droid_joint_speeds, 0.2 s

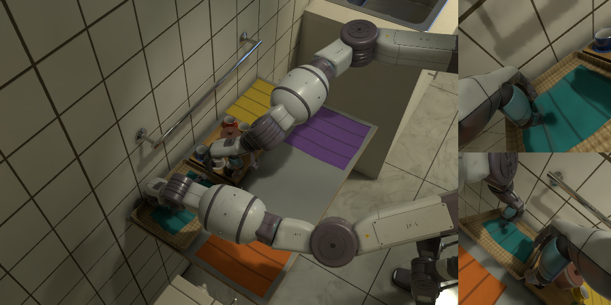R joints 112 5 -97 76 -134 72 -99, 853 205 124, 7 0 -100, 100 0 7, 62, tips 21 17 153, 30 99 154, 5 100 154. L joints 88 27 -43 44 60 -55 -18, 1013 340 27, 1 0 -100, -94 33 -1, 42, tips 22 -27 153, 30 -89 155, 6 -90 155. Torso joints 445. Base. Camera 507 987 1278, 24 -58 -78, -94 -35 -2

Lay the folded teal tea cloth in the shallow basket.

[0.00, 0.00, 0.00, 0.00, 0.00, 0.00, 0.00, 0.48, 0.000, 0.000, 0.000, 0.000, 0.000, 0.000, 0.000, 0.000, 0.000, 0.01, -0.02, 0.00, -0.05, 0.00, 0.02, -0.02, 0.68, 0.000, -0.018, -0.002, 0.000, 0.008, -0.002, 0.000, 0.006, -0.003, 0.000, 0.000, 0.000, 0.00]
